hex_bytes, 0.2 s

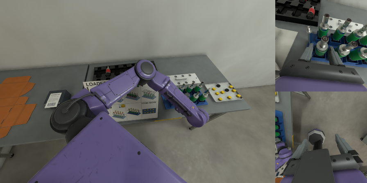R 582 336 -6, 0 100 0, 55 0 -84, 94. L 265 582 320, -10 62 78, 99 1 12, 51. Base. Head 38 56. Camera 668, 0 83 56, 100 0 0

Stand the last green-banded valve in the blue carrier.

8008008008008008000008008008008008008007C5800800800800800
